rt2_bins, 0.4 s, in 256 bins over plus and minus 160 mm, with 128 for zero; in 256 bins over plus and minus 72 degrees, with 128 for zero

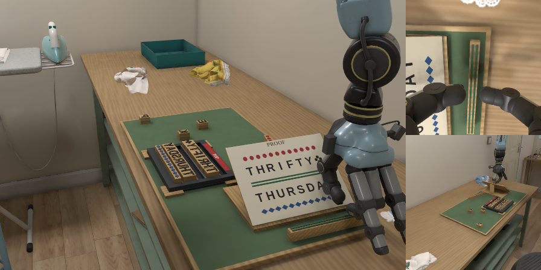R 719 -15 60, 0 -1 -100, 33 -94 1, 17, tips 0 -22 158, 30 122 159, 0 18 160, -30 123 158. Camera 452 -630 484, 0 91 -41, 100 0 1

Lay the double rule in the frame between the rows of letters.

0 112 120 118 128 128 128 228 128 128 128 128 128 128 128 128 128 128 128 128
